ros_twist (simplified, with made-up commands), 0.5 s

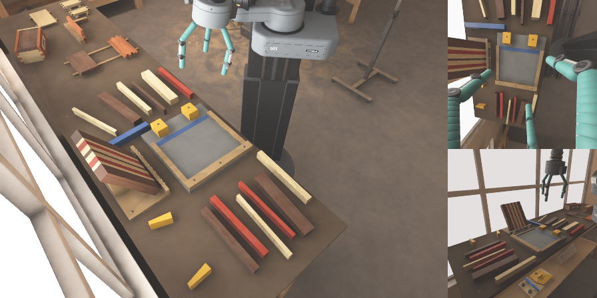R 330 -239 318, 6 -17 -98, -99 -9 -5, 128. Base. Camera 1086 -89 863, -62 -7 -78, -11 99 0

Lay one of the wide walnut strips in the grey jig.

twist: {linear: {x: 0.000, y: 0.000, z: 0.000}, angular: {x: 0.00, y: 0.00, z: 0.00}}
gripper: {position: 0.128}
cmd_vel: {linear: {x: -0.073, y: -0.075}, angular: {z: 0.606}}
